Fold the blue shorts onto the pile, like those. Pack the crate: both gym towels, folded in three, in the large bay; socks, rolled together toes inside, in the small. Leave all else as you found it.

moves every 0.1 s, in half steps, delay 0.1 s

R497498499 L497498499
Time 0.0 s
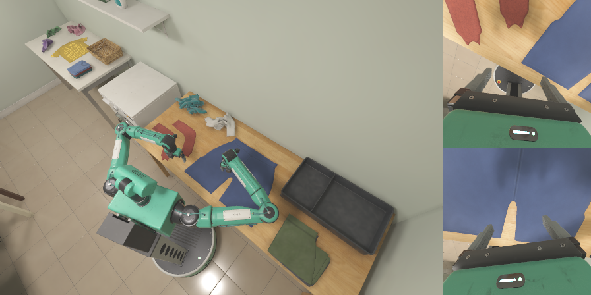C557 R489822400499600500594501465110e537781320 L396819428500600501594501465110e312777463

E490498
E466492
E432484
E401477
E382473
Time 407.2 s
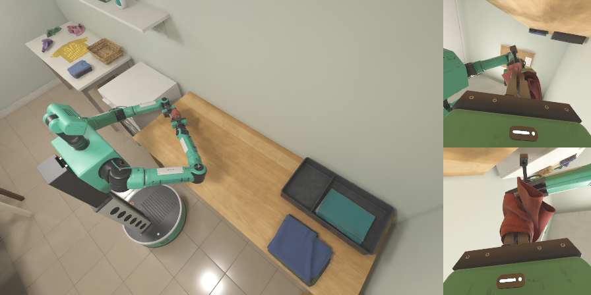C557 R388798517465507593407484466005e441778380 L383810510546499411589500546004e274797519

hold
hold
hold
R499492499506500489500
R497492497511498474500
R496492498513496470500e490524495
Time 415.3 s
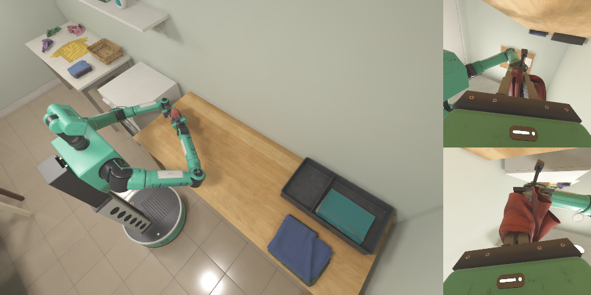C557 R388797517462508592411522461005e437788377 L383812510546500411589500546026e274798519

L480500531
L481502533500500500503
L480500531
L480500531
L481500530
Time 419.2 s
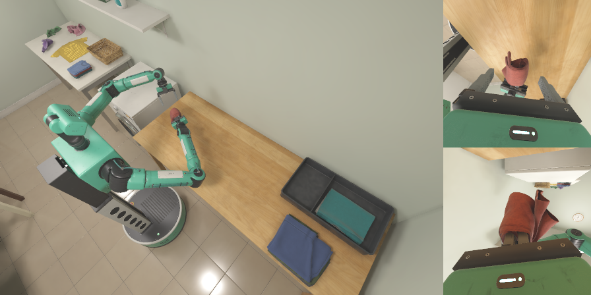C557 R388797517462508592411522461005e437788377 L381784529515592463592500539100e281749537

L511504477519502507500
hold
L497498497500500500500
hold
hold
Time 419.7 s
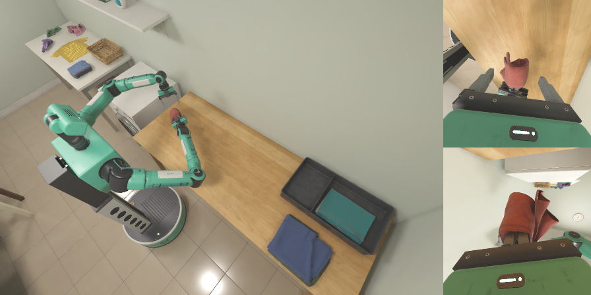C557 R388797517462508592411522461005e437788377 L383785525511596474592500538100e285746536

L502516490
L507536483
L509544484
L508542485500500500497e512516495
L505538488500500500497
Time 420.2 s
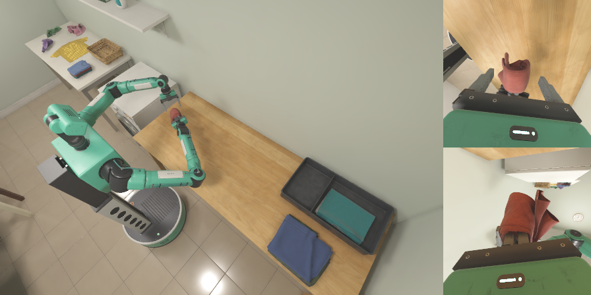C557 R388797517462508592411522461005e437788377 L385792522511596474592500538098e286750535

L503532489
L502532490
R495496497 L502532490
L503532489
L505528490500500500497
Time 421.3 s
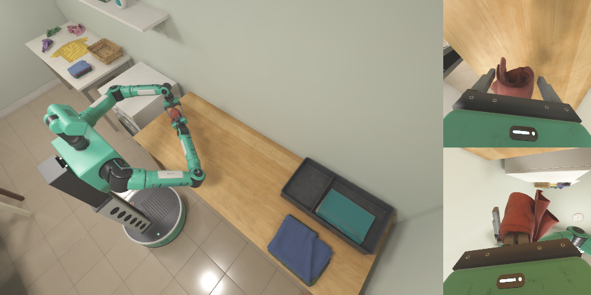C557 R388797517462508592411522461005e437788377 L387805519511596474593500538094e288756534

hold
L499498499500500500496
hold
L499498499500500500496
hold
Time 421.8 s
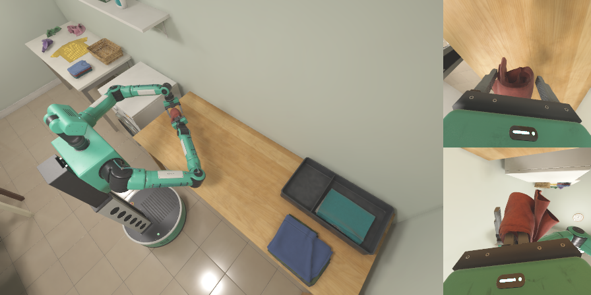C557 R388797517462508592411522461005e437788377 L387805519510596473593500538082e288756534

L497498497500500500496
hold
L497498500501500499496
hold
L499498499500500500497
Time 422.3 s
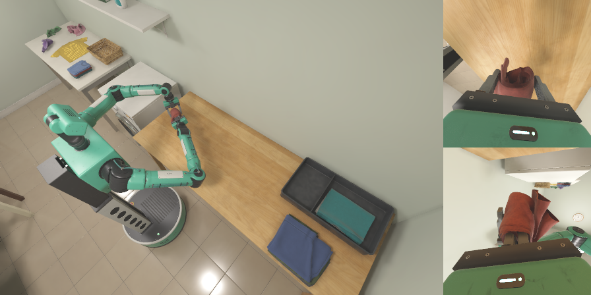C557 R388797517462508592411522461005e437788377 L387805519511596474593500538074e288756534

hold
L499498499500500500496
hold
L499498499500500500496
hold
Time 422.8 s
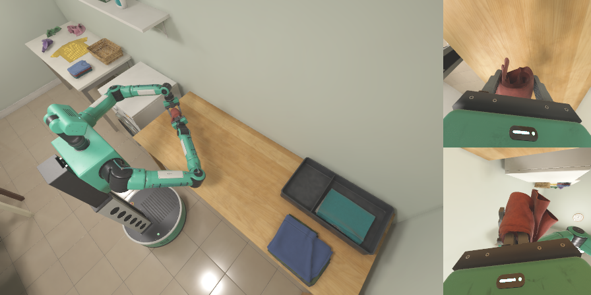C557 R388797517462508592411522461005e437788377 L387805519511596474593500538063e288756534

L497498497500500500496
hold
hold
L499498499500500500496
hold
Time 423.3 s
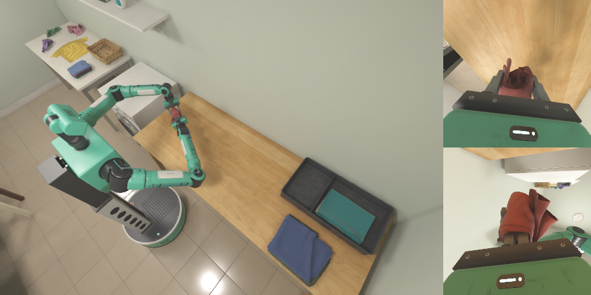C557 R388797517462508592411522461005e437788377 L387805519511596474593500538055e288756534

L499498499500500500496
hold
L499498499500500500496
hold
hold
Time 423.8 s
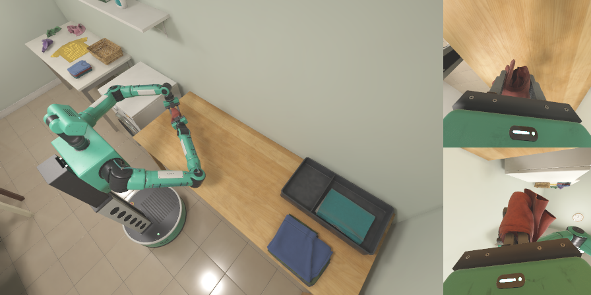C557 R388797517462508592411522461005e437788377 L387805519510596473592500538048e288756534

L497498497500500500496
hold
L497498497500500500496
hold
L497498497500500500496
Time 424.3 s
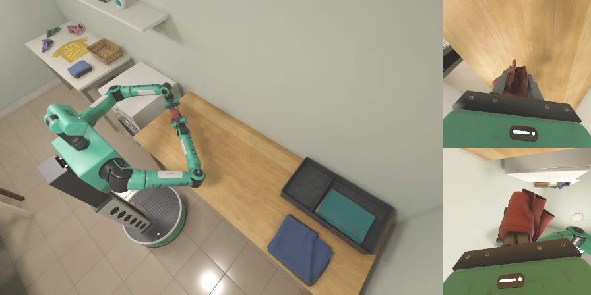C557 R388797517462508592411522461005e437788377 L387805519511596473592500538041e288756534

hold
L497498497500500500497
hold
L497498497500500500496
hold
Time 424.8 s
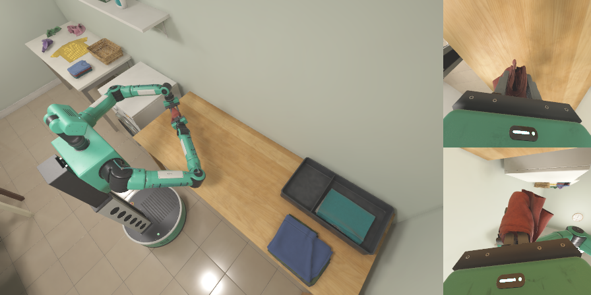C557 R388797517462508592411522461005e437788377 L387805519511596474592500539033e288756534

L496498496500502500496
hold
L498498494500500500496
L499498496
L499498496500500500496
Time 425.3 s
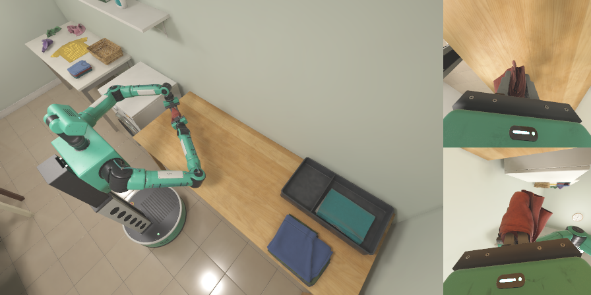C557 R388797517462508592411522461005e437788377 L387805519511596474592500539028e288756534

hold
L498496494500502500496
hold
L498498494499500499496
hold
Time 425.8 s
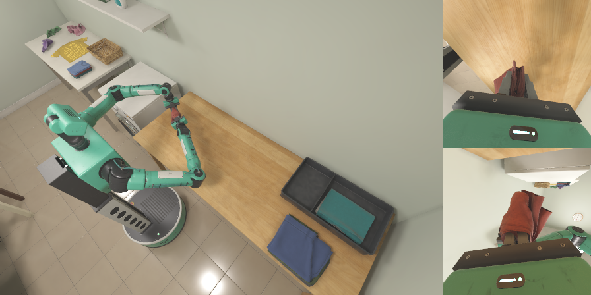C557 R388797517462508592411522461005e437788377 L387805520511596474592500538023e288756534

L498498494500502500496
hold
L500496494499500501496
hold
hold
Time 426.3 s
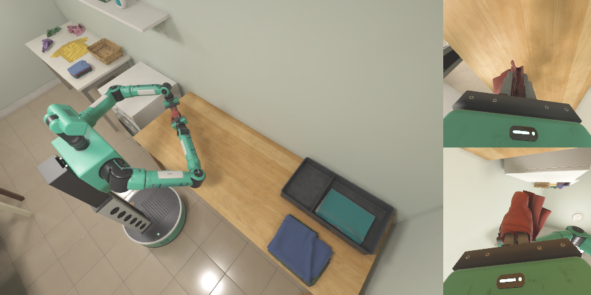C557 R388797517462508592411522461005e438788376 L387805520511596474592500539020e288756534

hold
L499498493500502500496
hold
L499496493499500499506
hold
L498498494500500500506
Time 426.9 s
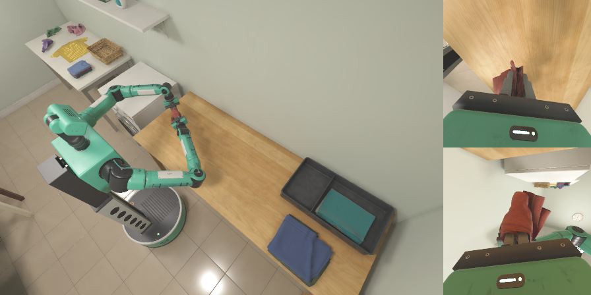C557 R388797517462508592411522461005e438788376 L387805520511596474592500539019e288756534

hold
hold
hold
R497498503500502500506
hold
hold
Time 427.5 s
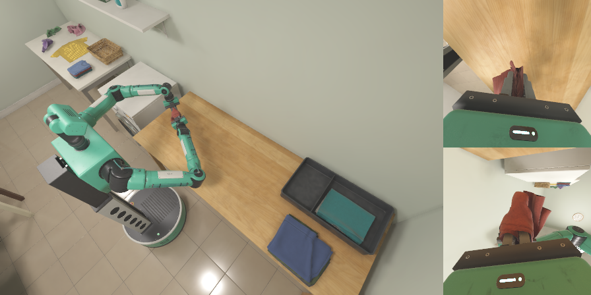C557 R388797517462508592411522461009e437788376 L387806520511596474592500539018e288756534

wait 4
L497496497
L497498500
L494498502500502500506
R497498500 L494498505
L494498505500500500506
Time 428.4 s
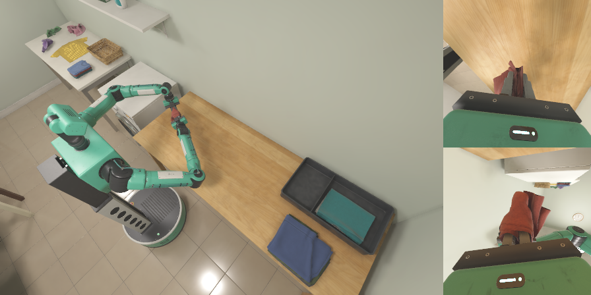C557 R388797517462508592411522461009e437789377 L386806521511596474592500538017e288756534

L493498507500500500506
L494498508500500500506
L494498508500500500506
L494500508500500500506
L492500509500500500506
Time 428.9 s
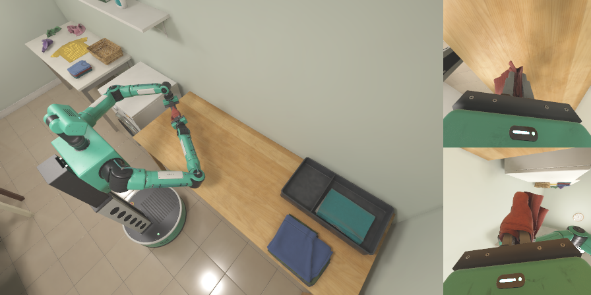C557 R388797517462508592411522461010e436790377 L386806523511596474592500538013e287756534

L492498509500500500506
L494498511
L494500508500500500506
hold
hold
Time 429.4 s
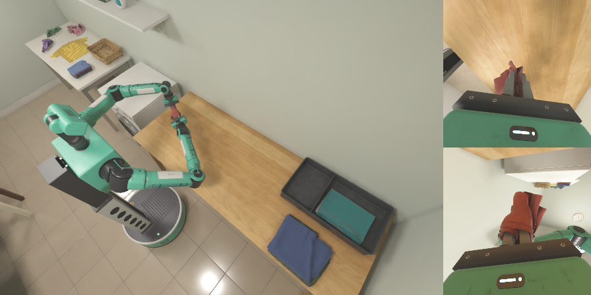C557 R388797518462508592411522461010e436790377 L385806524511596473593500538013e286757534

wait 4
Re510480505
Re510480505
Re504492502
Re503498500
Re503496500
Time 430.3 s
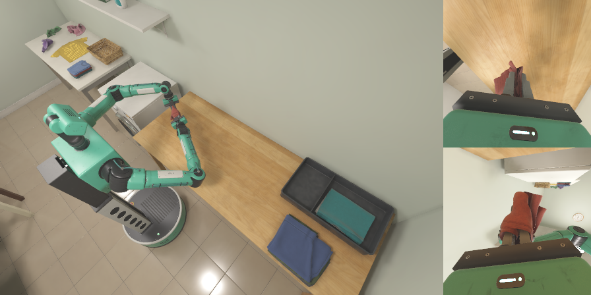C557 R388797518462508592411522461010e437788377 L385806524511596473593500538013e286757534

Re515468508 L496498504503498500490
Re515468508
Re514474506
Re511476506 L496498501500500500495
Re511476506 L496498501500500500495
Re511476506 L497500503500500500495
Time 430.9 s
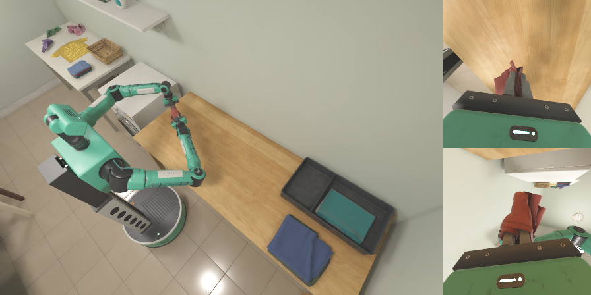C557 R388797518462508592411522461010e438787378 L385806524511596473593500538011e286757534

Re511476506
Re511476506
Re511476506
Re511476506
Re511476506
Re511476506
Re511476506
Re511476506
Re511476506
Re511476506
R500496494501500499497e510476505
R500496494503500492500e511476506
R502496496508500482500
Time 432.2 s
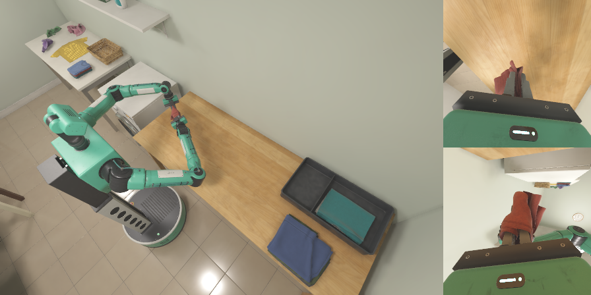C557 R388797517462508592411523461008e439785378 L385806524511596473593500538011e286757534

R499498496510500478504
R498498494510498478500
R499498496508498479500
R500496497508500479500 L496498501
R499498496508500479500
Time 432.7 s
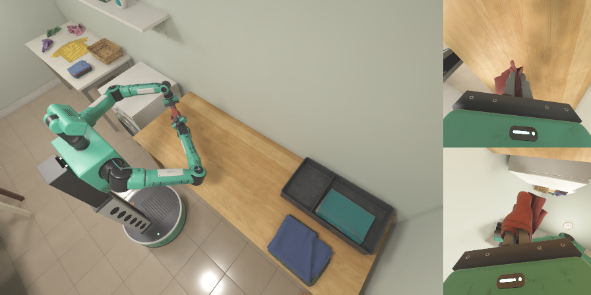C557 R388797517462507592417541462008e440783378 L385806525511596473593500538011e286757534

R499496496508500479500
R499496496508500479500
R499498496508498479500
R500496497510498478500
R502496496510500478500
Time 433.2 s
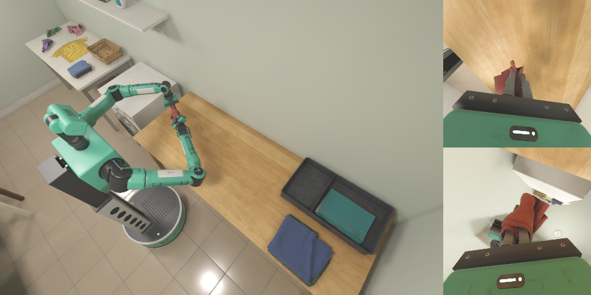C557 R388797517462508592427559465008e439784378 L385806525511596473593500538011e286757534

R499498496506500486500
hold
R500496497500500497497
hold
hold
